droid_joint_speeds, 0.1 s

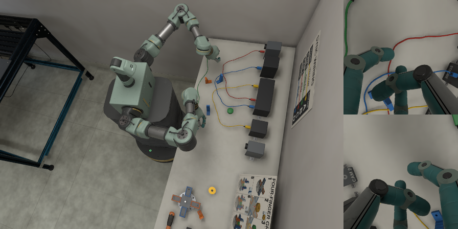R joints 107 18 -106 122 -138 133 117, 422 -150 127, 24 -50 -84, -35 76 -55, 29, tips 0 28 102, 17 9 146, -17 9 147. L joints 108 57 -108 122 -150 116 76, 488 368 126, 32 39 -86, 55 67 50, 28, tips 0 -28 102, 17 -9 147, -17 -9 147. Torso joints 280. Base. Camera 558 -559 1437, -23 34 -91, 97 14 -19

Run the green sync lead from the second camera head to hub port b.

[-0.29, 0.04, 0.08, 0.29, 0.27, 0.22, 1.18, 0.80, 0.000, 0.000, 0.000, 0.000, 0.000, 0.000, 0.000, 0.000, 0.000, -0.01, 0.36, -0.17, 0.14, -0.15, 0.34, 0.37, 0.80, 0.000, 0.000, 0.000, 0.000, 0.000, 0.000, 0.000, 0.000, 0.000, 0.002, 0.000, 0.000, 0.00]
